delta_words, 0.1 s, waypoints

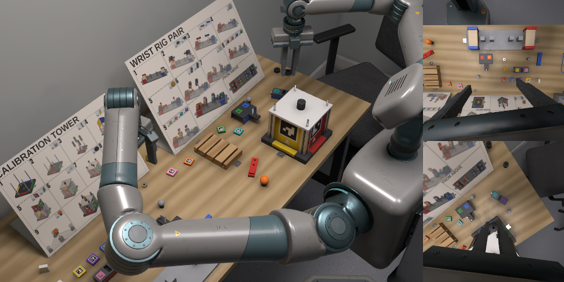R 235 1079 1385, -1 100 1, 100 1 10, 23. L -222 1017 870, 0 100 0, -51 0 -86, 128. Base. Camera 1275, -2 71 70, 100 3 0

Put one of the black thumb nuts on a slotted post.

R right 37 up 18 near 34 ccw 18 close 23 L right 0 tipaway 0 B501500500
